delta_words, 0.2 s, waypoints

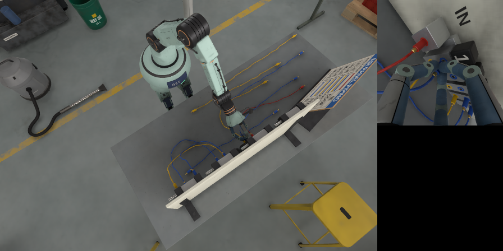R 200 1115 362, 47 55 -68, -55 -42 -72, 5, tips 0 -11 146, 5 3 143, -11 10 146. Base. Camera 2083, -8 93 36, 100 8 0

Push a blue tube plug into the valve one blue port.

R right 2 down 1 near 2 tipaway 0 close 5t500510495i494497496m512491493 B500500500
